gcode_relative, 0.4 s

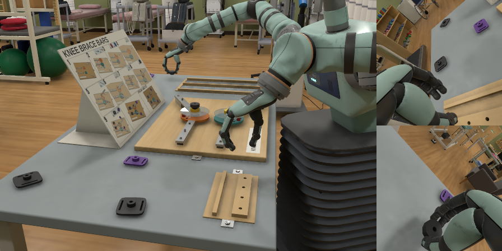R 504 -640 38, 1 0 -100, 91 -40 1, 23, tips 13 20 104, 20 56 106, 5 56 105. L 521 359 124, 0 0 -100, -100 0 0, 31, tips 13 -18 104, 20 -61 105, 5 -62 105. Base. Camera 759 996 432, -18 -91 -37, -98 20 -1

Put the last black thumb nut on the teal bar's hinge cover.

T1 G91 G1 X-6.2 Y45.5 Z59.0 A-0.1 B0.2 C7.7 S8.4
T1 M100 (thumb) 0.0 4.4 -1.8
T1 M100 (index) 0.0 -1.1 -0.9
T1 M100 (middle) 0.0 -1.8 -1.5
T2 G91 G1 X-0.2 Y0.3 Z0.0 A0.0 B0.0 C0.0 S30.9
